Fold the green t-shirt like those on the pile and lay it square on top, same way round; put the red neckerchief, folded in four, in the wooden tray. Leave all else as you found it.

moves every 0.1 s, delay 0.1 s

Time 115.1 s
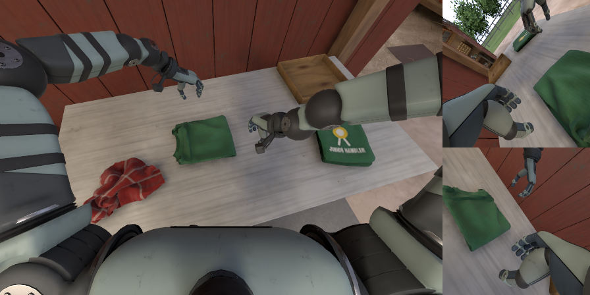C561 R530620329500600499460501591039t513513604i518565605m503566605r489566602e584520287 L471619370500600500405500469040t512487605i518435606m503435605r489434602e422543303 E500562

R505499501500504500500 L504499500
R502500500 L502499499
hold
R500499499
hold
hold
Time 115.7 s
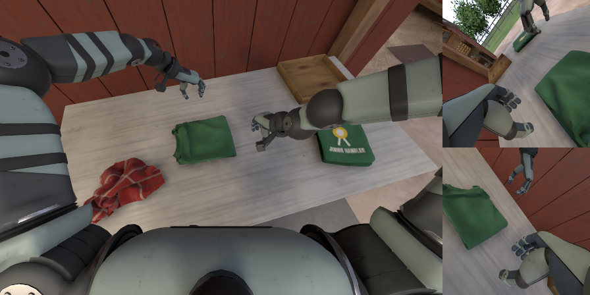C561 R532620330500600499464501593039t513513604i518565605m503566605r489566602e585521287 L473620370500600500405500469040t512487605i518435606m503435605r489434602e423543304 E500562

hold
L499500499
hold
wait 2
R497500499500503500500t500501500i500499500r500498500 L505499497500501500500t500498500i500502500m500502500r500502500
R493500499500507500500t500506500i500497500m500498500 L510499497
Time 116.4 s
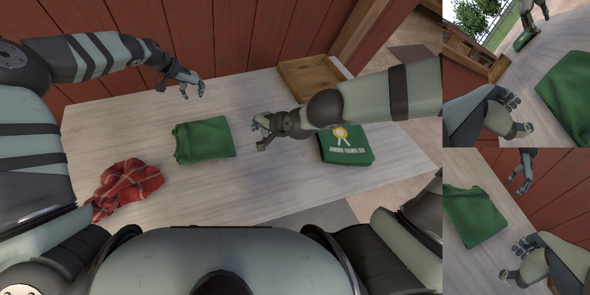C561 R531620330499600499465501594039t513513604i518565605m503566605r489565602e584520287 L473620370500600500405500469039t512487605i518435606m503435605r489434602e423543304 E500562

R490500500500509500500t500501500i500499500m500499500 L514500497500502501500
R489500500499510500500t500504500i500498500m500499500 L515501496500503501500
R489500500499511500500t500498500i499500500m500499500 L517501496500503501500
R489500500499512500500 L518501496500502501500
R489501499499513500500 L519502496500503501500
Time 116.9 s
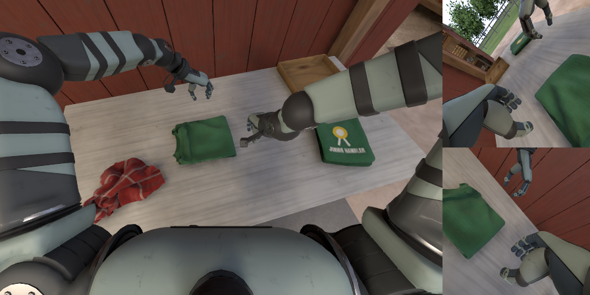C561 R526620330499600498482502598035t513516604i518563605m503564605r489564602e572517289 L481620369498600500404498473036t512485605i518437606m503437605r489435602e428543305 E500562

R488501499499514500500 L520503496500503502500
R487501500499516500500i501500500 L519505496500503502500
R488502500499516501500 L519505496500504501500
R488503500499516501500 L518505496500504501500e513509506
R489504500499517500500 L517507496500504502500
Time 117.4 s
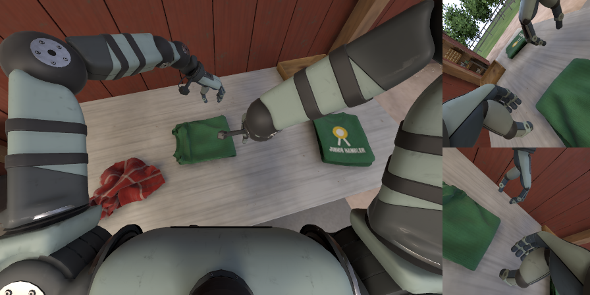C561 R519621330498600496510504599036t513515604i518563605m503564605r489564602e553516290 L492623368496600500402496479036t512485605i518437606m503437605r489435602e436544308 E500562

R490504499499517500500 L516508497500504502500
R491504499499517500500 L514508497500504501500
R492505500499517500500 L512508497500504501500
R492506500499517501500 L510508497500503502500
R493506499499516501500 L508509497500503502500
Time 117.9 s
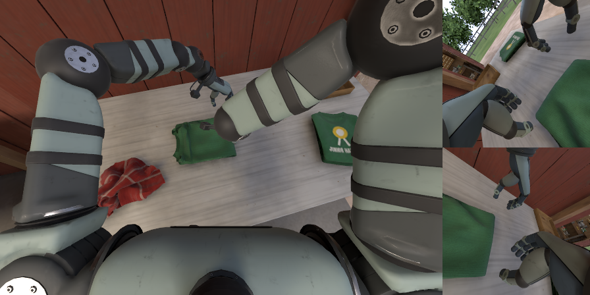C561 R514624331496600495542506591036t513515604i518563605m503564605r489564602e539519291 L499627367493600500401493487036t512485605i518437606m503437605r489435602e443547310 E500562

R495507499499516500500 L506510498500504502500
R495508500499516500500 L504509498500504501500
R496508500499516500500 L502509499500502501500
R498508499498515500500e493514510 L501511499
R499508499499514500500e498516513 L501512499
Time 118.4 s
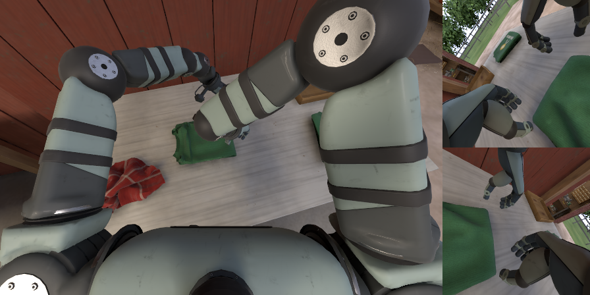C561 R511628331494600494567508573036t513515604i518563605m503564605r489564602e531524293 L501633366490599499401490492036t512485605i518437606m503437605r489435602e448551311 E500562

R499508499499513501500e500518515 L501512499
R500510499499512501500e498516512 L500513499
R500515499500508500500e496516510 L500512499
R500521499e497521513 L500511498
R500524499500500500500e500525515 L500509499
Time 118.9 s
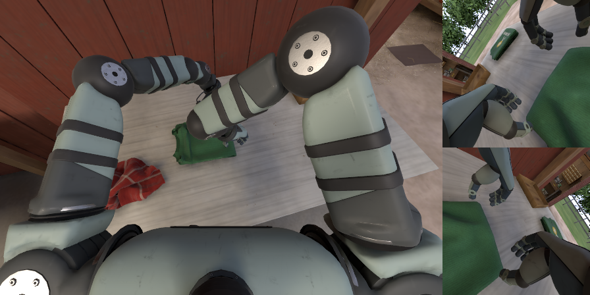C561 R510635331492599494581510558036t513515604i518563605m503564605r489564602e529533300 L501640366490599499401490492036t512485605i518437606m503437605r489435602e449556313 E500562

R501524499e499522512 L501508499
R501515499 L501505499
L500501499500501500500
L500499498
hold
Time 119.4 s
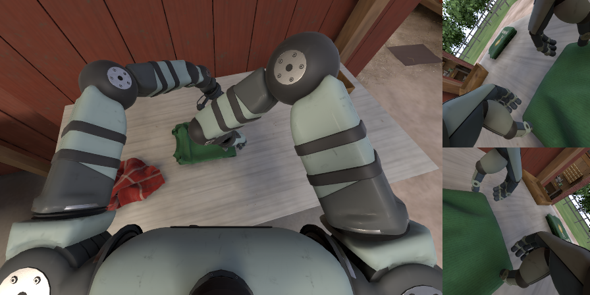C561 R511643331492599494580510559036t513515604i518563605m503564605r489564602e528541304 L501643366490599499401490493036t512485605i518437606m503437605r489435602e449558313 E500562

hold
hold
R502501500 L502501499
R504503500 L504503499
R505506500 L505506499500499500500
R504507500 L504507499
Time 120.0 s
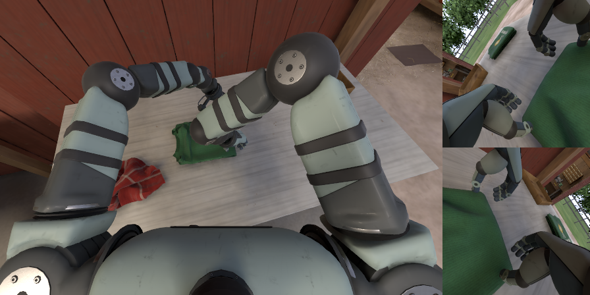C561 R512645331492599494580510559036t513515604i518563605m503564605r489564602e529542305 L503645366490599500401490492036t512485605i518437606m503437605r489435602e450560314 E500562

R502507500 L502508499
R501508500 L500508499
R500507499 L499508498
R500505499 L500506498
R500503499 L500503499
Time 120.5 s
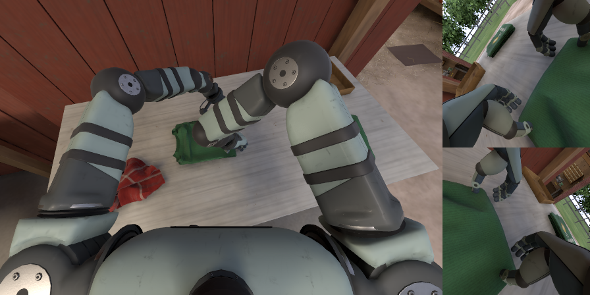C561 R512649331492599494580510559036t513515604i518563605m503564605r489564602e528545306 L503649366490599499401490492036t512485605i518437606m503437605r489435602e451562314 E500562

hold
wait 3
R501500499t500500501 L500500499
R501501499 L500501499
R500502499t500501501 L500502498
hold
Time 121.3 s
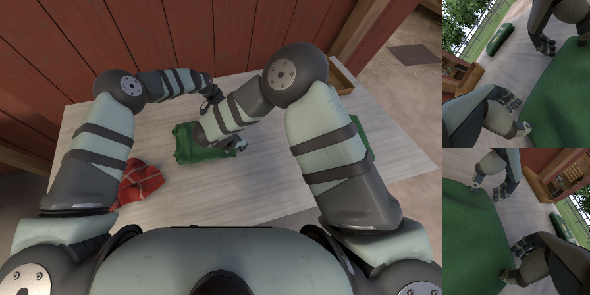C561 R512650331492599494580510559036t513515605i518563605m503564605r489564602e528546306 L503650366490599499401490492036t512485605i518437606m503437605r489435602e451563314 E500562

R500501499t500501500 L500501499
L500501499
L500502499
Rt500500499 L500502499
R501501499 Lt501500500
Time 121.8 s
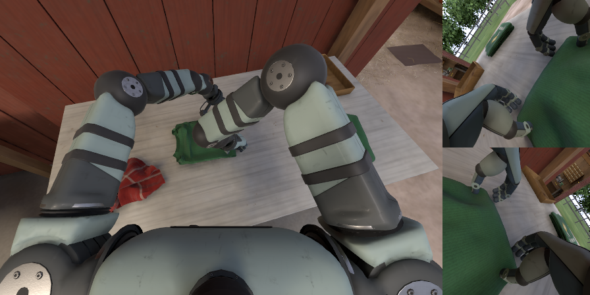C561 R512650331492599494580510559035t513516605i518563605m503564605r489564602e528546306 L503651367490599499401490492036t512485605i518437606m503437605r489435602e451564314 E500562

R500501498t500501499r500497500 L500501499t500499500i500502500r500504500
R499500498t500506499i499497500m500499500r500494500 L499501499t501494499i500504499m500502499r500507500
R499500498t500501500i500499500r500499500 L498500498t500498500i500503500m500502500r500502500
R498500498t500503500i500496500m500496500r500498500 L497499498t500496500i500503500m500505500r500502500
R498500497t500503501i500495500m500496500r500497500 L498500499t500496500i500504500r500503500
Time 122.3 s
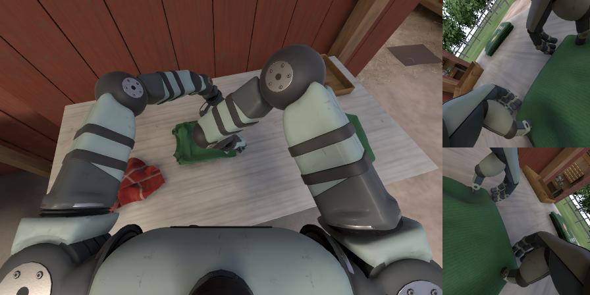C561 R512650331492599494580510559032t513518604i518562605m503563605r489560602e527546306 L502652366490599499401490492031t513483604i518440605m503438605r489440602e451564314 E500562

Rm500495500 L498500499t500496500i500504500m500505500
R499500498t500503500i500495500m500495500r500495500 L498500499t500496500i500506500m500505500r500506500
R498500497t500504500i500495500m500495500r500496500 L497499499t500496500m500505500
R498501497t499505500i500495500m500495500r500495500 L497500499t500496500i500506500m500505500r500505500
R498500498i500495500m500495500r500496500 L498501499t500496500m500504500
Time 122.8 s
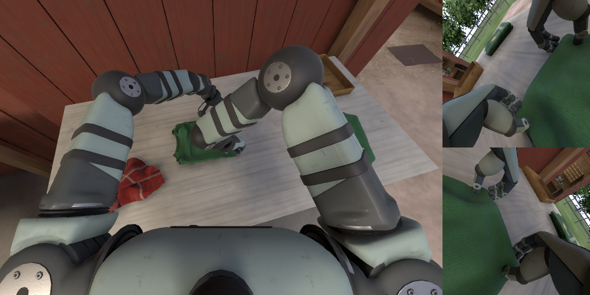C561 R511650330492599494580510559022t513521604i518556606m503556605r489555602e526546306 L501651366490599499401490492021t513478605i518445606m503445605r489445603e450564314 E500562

R498500498t499504500i500494500m500495500r500495500 L498501499t500496500i500506500m500505500r500505500
R498501497t500505500i500494500m500495500 L497500499t500495500m500505500
R498501497t500505500i500493499m500495500r500495500 L497500499t499494500i500508499m500506500r500506500
R498501497t500505500i500492499m500495500r500495500 L497501499t499494500i500509499m500506500r500506500
R498501498t499506500i500492499m500495500r500495500 L498501499t499493499m500506499r500506500
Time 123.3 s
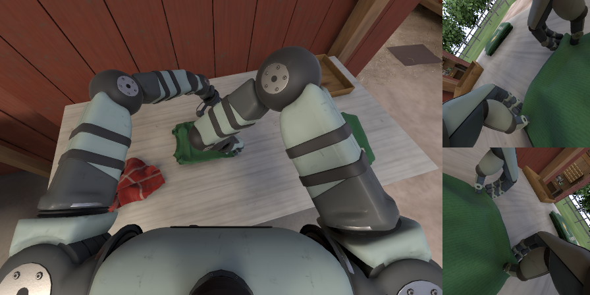C561 R510650330492599494580510559011t513526605i518551606m503550605r489549602e526546306 L500652366490599499401490492011t513474605i518450606m503451606r489451603e449564314 E500562

R499501498t499507499i500492499m500494500r500494500 Lt500492499i500508498m500507499r500506499
Rt499503499i499496499m500494500r500494500 Lt500497499i500509497m500507499r500506499
Rm500493499r500494500 Li499504499m500507499
Rm500492499 Lt500494498i499503499m500503498r500503500
Rt500510498i499492498m501497498 Lt500486497i498506498m501503498
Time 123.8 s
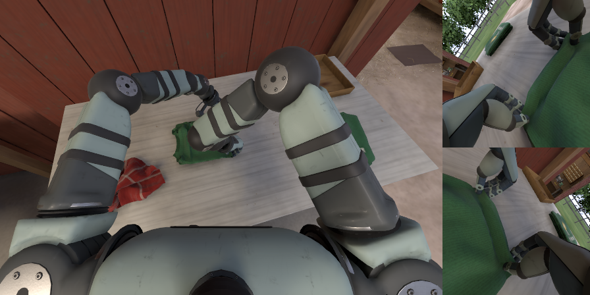C561 R509650330492599494580510559007t513526605i518548607m503544607r489540603e525546305 L499651366490599499401490492005t513474605i518455606m503457607r489461602e449563314 E500562

Rt501517495i499489496m501496497 Lt501480494i499511496m501504497
Rt501523492i499485495m501495496 Lt501477492i499512495m501506497
Rt501523492 Li499513495
hold
hold
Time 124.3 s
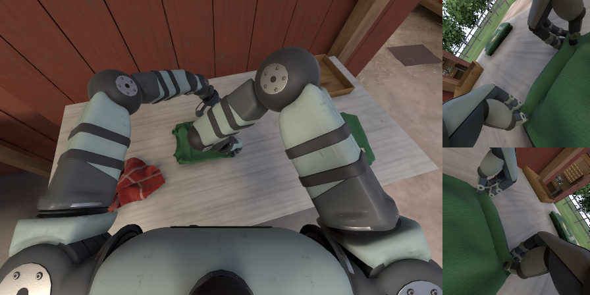C561 R509650330492599494580510559004t513528605i518546607m503544606r489539603e525546306 L499651366490599499401490492002t513471605i519455606m503457606r489462602e449563314 E500562

Rm501493497
Ri499486495 L500501499m500507497
Rt501522492
Ri499485494
Rm500492496 Lt501478492i497513495
Rt501523491
Rt500524491
Li497513494m501508496
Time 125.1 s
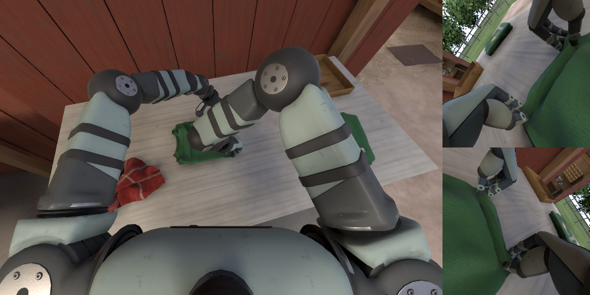C561 R509650330492599494580510559003t515527606i523544606m502543606r489539603e525546306 L499651366490599499401490492002t513471605i519456606m502457606r489462602e449563314 E500562

R500498499i493488495 L500498499t501477491
R500494499500499499500e502500501 L500494499500500499500i498514494
R500491499501499498500m502492496e501499500 L500490500500500497500
R500488499502500498500i497485494 L500486500500500497500
R500485498502500498500 L500484499501501497500i494513495
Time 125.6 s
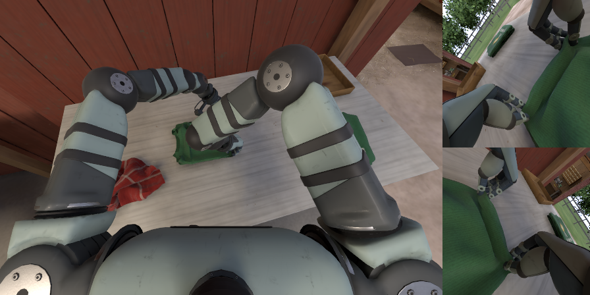C561 R509647329493600495580508559003t514528606i518545606m503543606r489539603e526546305 L499649366492600499401492492001t515471606i523457606m502458606r489462602e447562314 E500562

R501484498502500497500 L501483499501501497500i493512495
R501484499502500497500i493487495 L501482500500500497500
R501483500502500497500i493488495 L500482500500500496500
R501482500 L500481499i497513494
R501481499501500498500i498486494 L500480499500500498500
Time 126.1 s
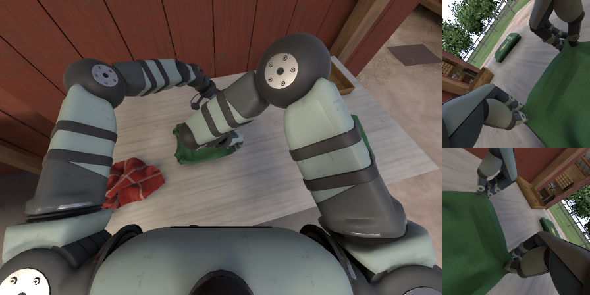C561 R509638330498600499580502559003t514528606i519544606m503543606r489539603e524540302 L499639366498600500400498493000t513471605i519457606m502459606r489462602e444557313 E500562

R502480499 L501480500
R501481500 L501480500t500476491i494511495
R501481500 L501480500i494510496
R501481500 L501481500
R501482500 L501482500i495511495
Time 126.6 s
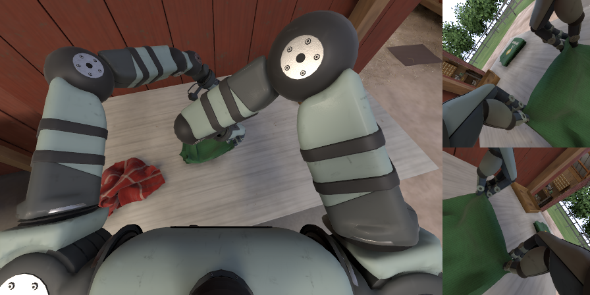C561 R510628330500600499581501559003t514528606i519543606m503543606r489539603e526533298 L500629367500600500400500493000t514471606i521458606m502459606r489462602e442551311 E500562

R501483500e503488492 L501483500
R501484500 L501484500i497514494
R501485500 L500485499i496514494m502507497
R501487500 L500486499
R501489499 L500488500i499515494
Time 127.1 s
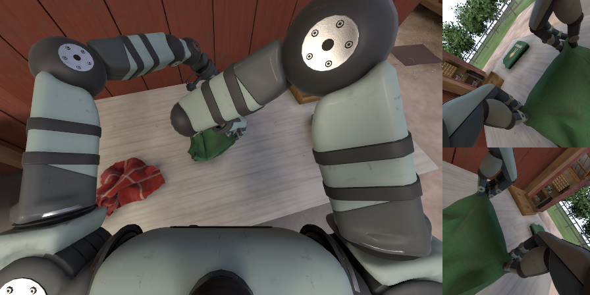C561 R510619331500600499581501559003t514528606i519543606m503543606r489539603e528527295 L500620367500600500400500493000t513470605i516455606m502459606r489462602e442546310 E500562

R501492499 L501493500
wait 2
L500499499
hold
R500499498 L500498499
R500495499500499500500 L500495499
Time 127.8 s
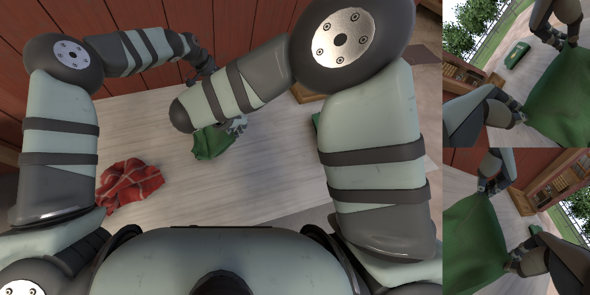C561 R510617331500600499581501559003t514528606i519543606m503543606r489539603e529525293 L500618368500600500400500493000t513470605i516455606m502459606r489462602e442545309 E500562

R501491499 L501491499500499500500
R501489499500499500500 L501488499
R501488499e500491492 L500487499500499500500
R501487500501499500500e499489489 L500487500
R502487500501498500500e500491490 L500486500500499500500
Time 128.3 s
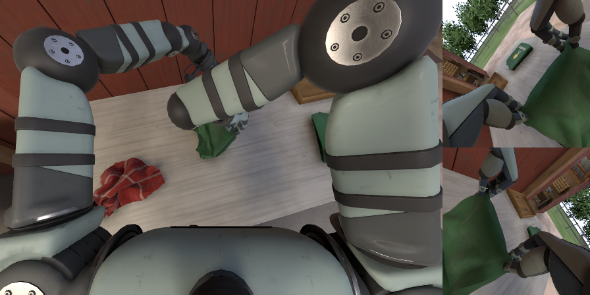C561 R510612331500600499580500560003t514528606i519543606m503543606r489539603e530522291 L500613368500600500400500491000t513470605i516455606m502459606r489462602e442543308 E500562

R502486501 L500486500
R502485502500499500500 L500485501501498500500
R501485502500499500500 L501485501
R501485503500499500500 L500484501500499500500
R502485503500498500500 L500484501500498500500
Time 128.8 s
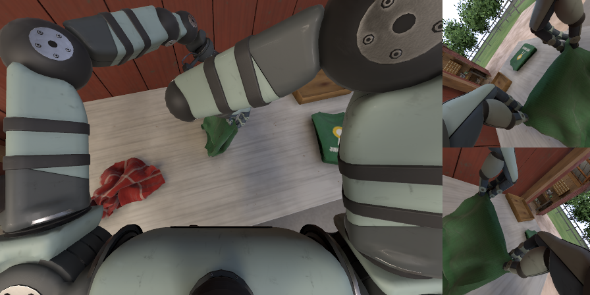C561 R510604333500600500578500563003t514528606i519543606m503543606r489539603e531517285 L499604369500600500401500489000t513470605i516455606m502459606r489462602e442539306 E500562

R503484503 L500484502
R502484504500499500500 L500484501500499500500
R502484505501498500500 L499484501500498500500
R503484505501495500500 L498484503500495500500
R503483506500493500500 L498483503500493500500
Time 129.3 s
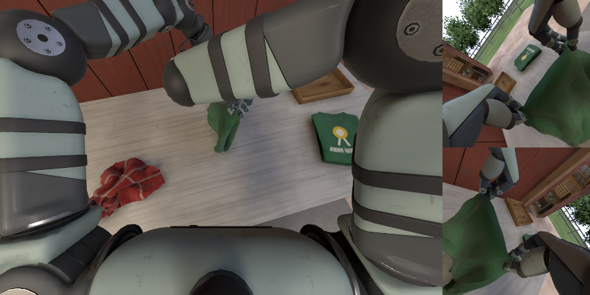C561 R511596336500600500576500565003t514528606i519543606m503543606r489539603e533514283 L499596371500600500401500485000t513470605i516455606m502459606r489462602e442536305 E500562

R504483507500492500500 L497482503500492500500
R504482509500491501500 L495482504500491500500
R505482511500490500500 L494482506500490500500
R505482513501490500500 L493482507500490500500
R505484513501490500500e513498503 L492484506500490500500
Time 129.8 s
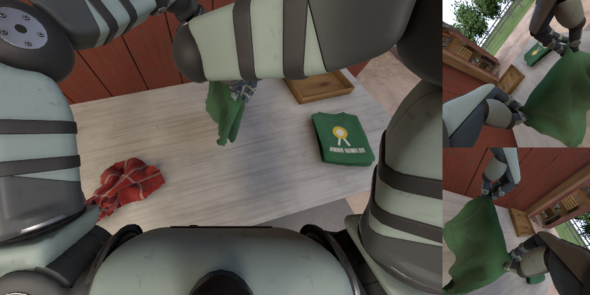C561 R513587341500600500564500577003t514527606i519543606m503543606r489539603e538511279 L496587374500600500405500469000t512470605i516455606m502459606r489462602e442533303 E500562

R506486513500490500500 L492486506500490501500
R505489514500490500500 L493489506500490501500
R504492513500490501500 L493492505501490500500
R504494513501490501500 L493494504501490500500
R503496513501490500500 L493495504500490500500
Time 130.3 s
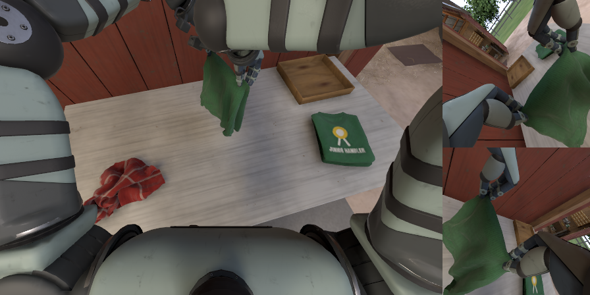C561 R515581349500600500548500588003t515527606i519543606m503543606r489539603e545509280 L491581378500600500413500451000t512470605i516455606m502459606r489462602e441529300 E500562

R503496513500490500500 L494496504500490500500
R503496514500490500500 L494497505500490500500
R504497514500489500500 L494497504500490500500
R504498514500489500500 L495497503500490500500
R503497514501490501500 L495497503500490500500e500502501
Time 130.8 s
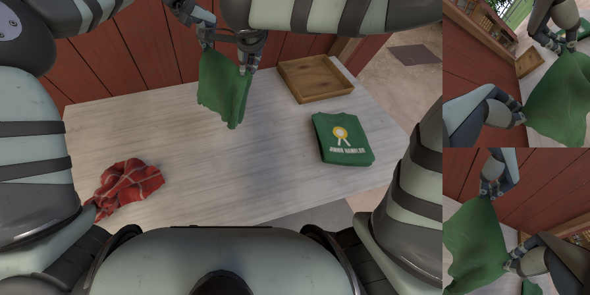C561 R517579358500600500529500596003t515527606i519543606m503542606r489539603e550510282 L488580381500600500424500435000t512470605i516456606m502459606r489462602e441528299 E500562

R502497513501490501500 L494497503501490500500e501502502
R502498513500490500500 L494498503501490500500
R502498513500490500500 L495498502500490500500
R502499513500490500500 L496498502500490500500
R501499513501491500500t499525491 L496499502500490500500
